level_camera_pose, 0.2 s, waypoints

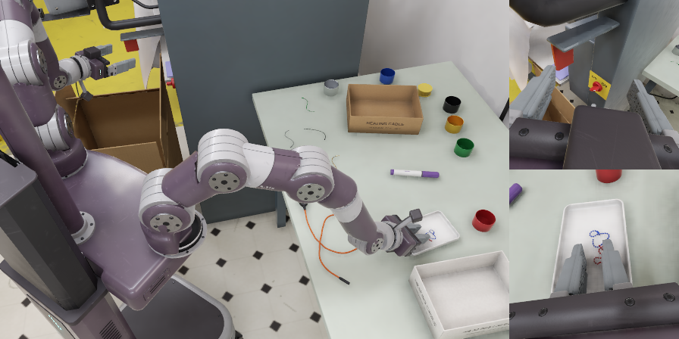R 382 1030 673, 75 55 38, 45 0 -89, 23. L -436 811 1183, 60 27 75, 77 7 -63, 94. Base. Camera 1056, -3 75 66, 100 4 0
R596758418575555538545500411023 L391703546560527575577507437094 B500500500

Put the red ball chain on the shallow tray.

R593751417574554539546501411033
